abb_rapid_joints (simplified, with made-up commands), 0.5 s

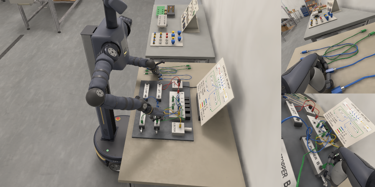R joints 48 87 -90 121 39 -19 27, 385 -329 84, 7 -3 -100, 82 57 4, 0, tips 18 37 106, 20 56 107, 7 45 63, -10 43 56, -22 42 51. L joints -19 10 -20 118 145 99 -55, 333 264 -2, 35 -1 -94, 19 -98 8, 6, tips 17 -32 106, 18 -63 108, 7 -44 74, -10 -40 66, -21 -39 60. Torso joints 780. Base. Camera 507 -1379 1250, -16 73 -66, 98 17 -4
T_ROB_R: MoveAbsJ [47.7,87.1,-90.0,121.3,38.5,-18.9,27.1], v10, fine, tool0;
T_ROB_R: g_MoveTo 0.0;
T_ROB_R: Set_thumb [17.6,37.4,105.6];
T_ROB_R: Set_index [19.8,55.7,107.2];
T_ROB_R: Set_middle [6.6,45.0,62.7];
T_ROB_R: Set_ring [-10.3,42.7,55.6];
T_ROB_R: Set_little [-22.0,42.0,50.8];
T_ROB_L: MoveAbsJ [-18.9,10.0,-19.5,118.2,145.2,99.0,-55.2], v10, fine, tool0;
T_ROB_L: g_MoveTo 6.4;
T_ROB_L: Set_thumb [17.2,-32.0,106.4];
T_ROB_L: Set_index [17.7,-63.0,107.9];
T_ROB_L: Set_middle [6.5,-43.9,73.9];
T_ROB_L: Set_ring [-9.7,-40.3,66.2];
T_ROB_L: Set_little [-21.4,-38.8,60.0];
Set_torso [779.7];
Set_base [0.0,0.0,0.0];

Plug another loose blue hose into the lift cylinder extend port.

T_ROB_R: MoveAbsJ [48.6,88.2,-89.5,122.4,41.9,-19.7,24.3], v30, fine, tool0;
T_ROB_R: Set_thumb [18.3,44.4,102.4];
T_ROB_R: Set_index [20.4,49.1,104.3];
T_ROB_R: Set_middle [6.6,44.3,63.0];
T_ROB_R: Set_ring [-10.6,42.1,56.1];
T_ROB_R: Set_little [-21.6,42.0,50.9];
T_ROB_L: MoveAbsJ [-18.9,10.0,-19.5,118.0,145.4,98.8,-55.1], v10, fine, tool0;
T_ROB_L: g_MoveTo 2.8;
T_ROB_L: Set_thumb [17.7,-34.1,105.2];
T_ROB_L: Set_index [18.5,-57.1,106.8];
T_ROB_L: Set_middle [6.5,-44.0,74.0];
T_ROB_L: Set_ring [-9.8,-40.2,65.9];
T_ROB_L: Set_little [-21.2,-38.8,60.1];
